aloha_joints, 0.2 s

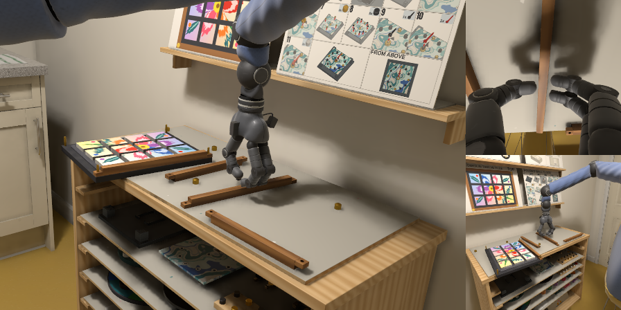R joints 111 48 -126 110 -67 7 -101, 712 -341 42, -1 1 -100, -36 -93 -1, 22, tips 0 -23 159, 15 21 160, -15 21 160. Torso joints 640. Base. Camera -245 -902 493, 80 50 -33, 55 -83 7
[1.941, 0.845, -2.204, 1.913, -1.161, 0.121, -1.759, 0.14, 0.000, -0.023, 0.159, 0.015, 0.021, 0.160, -0.015, 0.021, 0.160, 0.640, 0.000, 0.000, 0.000]

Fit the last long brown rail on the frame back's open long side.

[1.925, 0.841, -2.206, 1.910, -1.152, 0.104, -1.753, 0.15, 0.000, -0.023, 0.159, 0.015, 0.022, 0.160, -0.015, 0.021, 0.161, 0.640, 0.000, 0.000, 0.000]
